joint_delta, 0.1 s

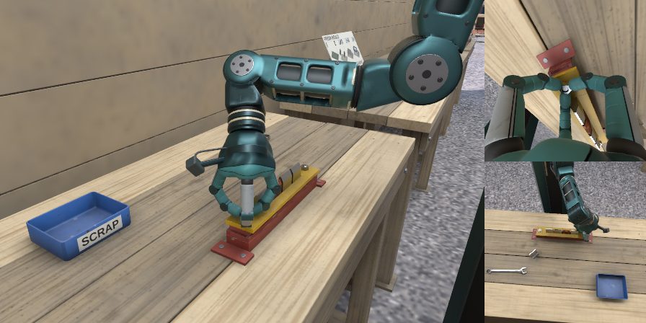R joints 7 1 91 39 -103 78, 372 31 50, 1 0 -100, 18 -98 0, 14, tips 0 -15 136, 13 8 136, -14 8 136. Torso joints 811. Base. Camera 302 563 389, 13 -91 -40, -99 -15 1

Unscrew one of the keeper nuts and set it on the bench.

R505470533510589615502t500499500i501500500m499500500 B500500500
